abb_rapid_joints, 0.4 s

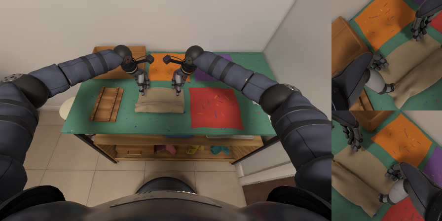R joints 64 20 -74 70 64 -70 42, 595 -51 837, -41 12 -90, 91 18 -39, 54, tips 15 12 124, 21 81 125, 4 81 125, -13 82 122, -28 83 109. L joints 71 28 -87 72 76 -62 39, 597 108 837, -41 -12 -90, -90 19 39, 54, tips 15 -12 124, 21 -81 126, 4 -82 125, -12 -82 122, -28 -84 109. Torso joints 707. Base. Head 0 58. Camera 119 0 1404, 53 0 -85, 0 -100 0
T_ROB_R: MoveAbsJ [64.2,20.4,-74.3,70.0,64.2,-69.8,41.8], vmax, fine, tool0;
T_ROB_R: g_MoveTo 54.3;
T_ROB_R: Set_thumb [15.3,12.1,124.0];
T_ROB_R: Set_index [20.8,81.4,125.0];
T_ROB_R: Set_middle [4.0,81.4,125.1];
T_ROB_R: Set_ring [-12.5,81.8,121.7];
T_ROB_R: Set_little [-27.5,83.3,109.4];
T_ROB_L: MoveAbsJ [71.4,28.4,-86.9,72.1,76.0,-62.1,38.8], vmax, fine, tool0;
T_ROB_L: g_MoveTo 54.3;
T_ROB_L: Set_thumb [15.1,-12.0,124.2];
T_ROB_L: Set_index [20.7,-80.8,125.5];
T_ROB_L: Set_middle [3.9,-81.6,125.3];
T_ROB_L: Set_ring [-12.5,-81.9,121.8];
T_ROB_L: Set_little [-27.9,-84.0,109.4];
Set_torso [707.0];
Set_base [0.0,0.0,0.0];
Set_head [0.1,58.1];

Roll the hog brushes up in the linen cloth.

T_ROB_R: MoveAbsJ [62.7,24.1,-76.7,78.7,52.3,-64.2,47.1], vmax, fine, tool0;
T_ROB_R: g_MoveTo 54.5;
T_ROB_R: Set_thumb [15.4,12.2,124.0];
T_ROB_R: Set_index [20.7,81.6,125.0];
T_ROB_R: Set_middle [4.0,81.3,125.1];
T_ROB_R: Set_ring [-12.6,81.9,121.9];
T_ROB_R: Set_little [-27.5,83.5,109.4];
T_ROB_L: MoveAbsJ [70.6,32.4,-89.1,81.0,61.9,-55.7,46.6], vmax, fine, tool0;
T_ROB_L: g_MoveTo 54.8;
T_ROB_L: Set_thumb [15.2,-12.1,125.0];
T_ROB_L: Set_index [20.6,-81.0,125.5];
T_ROB_L: Set_middle [3.9,-81.4,125.2];
T_ROB_L: Set_ring [-12.4,-82.4,121.9];
T_ROB_L: Set_little [-27.8,-84.2,109.4];
Set_head [0.2,58.0];
